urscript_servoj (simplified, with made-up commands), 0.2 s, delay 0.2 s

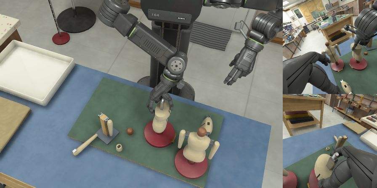R joints 109 -1 -118 83 -96 78 -15, 561 46 212, 30 33 -90, 30 -92 -23, 57, tips 14 4 104, 20 76 106, 6 73 105, -9 36 47, -18 35 43. L joints 137 85 -120 127 94 -62 42, 434 269 338, -4 -30 -95, -99 13 0, 77, tips 13 5 105, 20 -84 106, 6 -84 105, -8 -34 55, -18 -33 50. Torso joints 753. Base. Camera 1163 92 1149, -57 -12 -81, -20 98 0
right: servoj([1.8991, -0.0205, -2.0645, 1.4468, -1.6698, 1.3690, -0.2568])
right: rq_move(74)
right: set_thumb([0.014, 0.004, 0.104])
right: set_index([0.020, 0.076, 0.106])
right: set_middle([0.006, 0.073, 0.105])
right: set_ring([-0.009, 0.036, 0.047])
right: set_little([-0.018, 0.035, 0.043])
left: servoj([2.3975, 1.4910, -2.0957, 2.2244, 1.6334, -1.0839, 0.7375])
left: rq_move(12)
left: set_thumb([0.013, 0.005, 0.105])
left: set_index([0.020, -0.084, 0.106])
left: set_middle([0.006, -0.084, 0.105])
left: set_ring([-0.008, -0.034, 0.055])
left: set_little([-0.018, -0.033, 0.050])
set_torso([0.753])
set_base([0.000, 0.000, 0.0000])

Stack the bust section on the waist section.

right: servoj([2.0387, 0.0518, -2.1159, 1.6047, -1.6226, 1.2901, -0.3212])
right: rq_move(19)
right: set_thumb([0.014, -0.005, 0.104])
right: set_index([0.020, 0.084, 0.106])
right: set_middle([0.006, 0.084, 0.105])
right: set_ring([-0.009, 0.035, 0.047])
right: set_little([-0.018, 0.035, 0.045])
left: servoj([2.1891, 1.3693, -2.1612, 2.0090, 1.9840, -0.9040, -0.0582])
left: rq_move(9)
left: set_thumb([0.013, 0.006, 0.105])
left: set_little([-0.018, -0.033, 0.049])
set_base([0.000, 0.000, -0.0001])
